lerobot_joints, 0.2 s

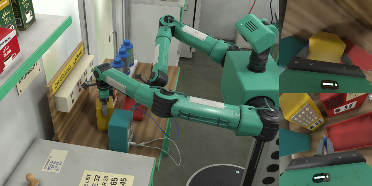R joints 106 36 -115 122 -125 67 -67, 585 -117 90, 58 5 -81, -21 -95 -22, 11. L joints 97 -8 -101 40 -78 87 -126, 737 -84 121, 3 1 -100, 12 -99 0, 95. Torso joints 538. Base. Camera 586 1211 1148, -2 -81 -59, -100 2 1
{"right_j1.pos": 106.2, "right_j2.pos": 36.0, "right_j3.pos": -114.7, "right_j4.pos": 121.7, "right_j5.pos": -124.7, "right_j6.pos": 66.8, "right_j7.pos": -67.0, "right_grip.pos": 10, "left_j1.pos": 97.1, "left_j2.pos": -8.2, "left_j3.pos": -101.3, "left_j4.pos": 40.0, "left_j5.pos": -77.9, "left_j6.pos": 86.5, "left_j7.pos": -126.0, "left_grip.pos": 86, "t1.pos": 538.0, "forward.pos": 0.0, "left.pos": 0.0, "turn_left.pos": 0.0}

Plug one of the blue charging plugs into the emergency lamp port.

{"right_j1.pos": 104.3, "right_j2.pos": 35.6, "right_j3.pos": -114.6, "right_j4.pos": 119.0, "right_j5.pos": -125.9, "right_j6.pos": 59.1, "right_j7.pos": -74.7, "right_grip.pos": 0, "left_j1.pos": 96.5, "left_j2.pos": -8.2, "left_j3.pos": -101.5, "left_j4.pos": 40.1, "left_j5.pos": -78.0, "left_j6.pos": 86.3, "left_j7.pos": -125.8, "left_grip.pos": 77, "t1.pos": 537.5, "forward.pos": 0.0, "left.pos": 0.1, "turn_left.pos": 0.0}
